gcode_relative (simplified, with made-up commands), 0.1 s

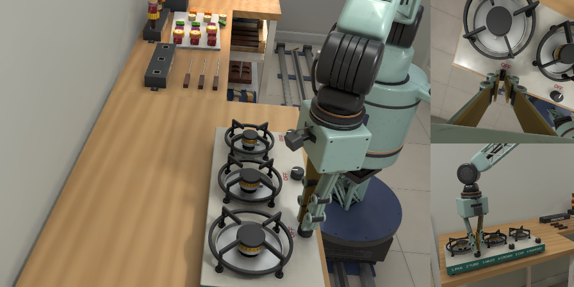R 830 362 109, 0 0 -100, -46 -89 0, 13. Base. Camera 1414 718 743, -54 -61 -59, -78 62 7

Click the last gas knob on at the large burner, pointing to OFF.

G91 G1 X0.0 Y0.0 Z0.0 A0.0 B0.0 C0.0 S10.9
